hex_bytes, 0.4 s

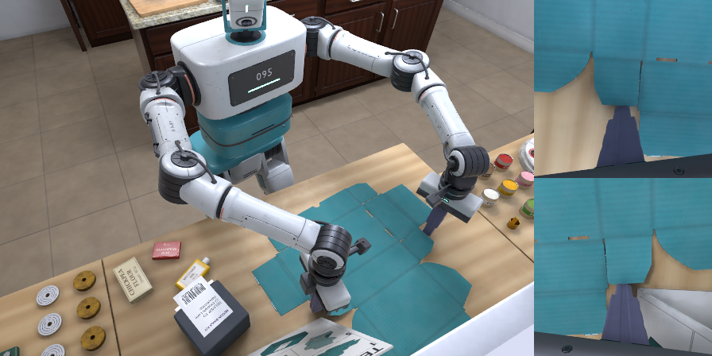R 104 802 314, -1 100 -1, 35 0 -94, 0. L 421 801 517, 1 100 1, -70 1 71, 0. Base. Camera 826, -1 75 66, 100 1 0

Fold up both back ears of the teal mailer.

8F97C869F8027FD7BAFF88FA8296A37F180F832FEC800800800
